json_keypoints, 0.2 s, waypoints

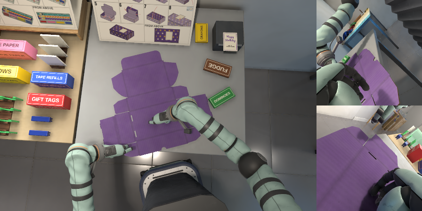R 458 -18 779, 0 0 -100, 13 99 0, 18, tips 14 18 89, 14 61 89, 5 37 62. L 376 159 822, 0 -17 -98, 0 98 -17, 18, tips 14 -18 91, 14 -61 92, 5 -37 62. Base. Camera 350 17 1745, 18 -4 -98, -24 -97 0
{"right": {"points": [458.2, -18.0, 898.5, 455.5, -36.4, 778.4, 460.6, 1.2, 778.6], "thumb": [14.0, 18.1, 89.0], "index": [14.1, 60.7, 89.5], "middle": [5.2, 36.6, 62.4]}, "left": {"points": [375.4, 180.5, 939.8, 375.6, 178.0, 818.3, 375.7, 141.0, 824.9], "thumb": [14.1, -18.4, 90.8], "index": [14.2, -60.5, 91.8], "middle": [5.5, -36.6, 62.5]}, "base": [0.0, 0.0, 0.000]}

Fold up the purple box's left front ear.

{"right": {"points": [458.0, -18.4, 888.1, 454.8, -36.2, 768.1, 459.5, -0.4, 768.1], "thumb": [14.0, 20.1, 89.9], "index": [14.1, 58.6, 90.5], "middle": [5.2, 36.6, 61.4]}, "left": {"points": [377.5, 180.9, 939.2, 377.3, 178.5, 817.7, 377.4, 141.0, 824.4], "thumb": [14.2, -18.3, 90.8], "index": [14.2, -60.7, 91.8], "middle": [5.7, -36.6, 62.6]}, "base": [0.1, 0.1, 0.000]}
